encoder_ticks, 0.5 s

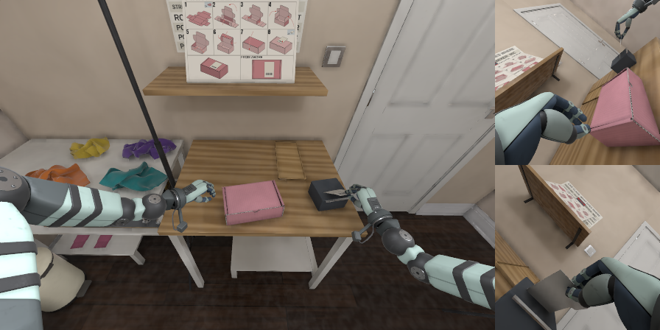R joints 93 72 36 100 -52 15 -96, 574 -364 929, 78 13 -61, 60 9 79, 0, tips 13 34 104, 18 43 105, 3 44 105, -10 40 102. L joints 120 34 12 107 -37 12 -74, 560 131 927, 37 -35 -86, -63 59 -50, 4, tips 13 -31 104, 18 -47 105, 3 -48 105, -11 -49 103. Torso joints 718. Base. Head 0 42. Camera 138 -1 1458, 74 0 -67, 0 -100 0
3109,2863,2455,3183,1454,2222,953,0,13,34,104,18,43,105,3,44,105,-10,40,102,3416,2434,2187,3263,1632,2182,1207,4,13,-31,104,18,-47,105,3,-48,105,-11,-49,103,718,0,0,2048,2049,2525

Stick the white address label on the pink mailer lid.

3196,2968,2502,3281,1589,2205,916,0,13,39,102,17,39,104,3,42,104,-10,40,102,3414,2434,2188,3261,1632,2181,1208,5,13,-31,105,17,-48,105,3,-48,105,-11,-49,103,718,0,0,2048,2049,2525
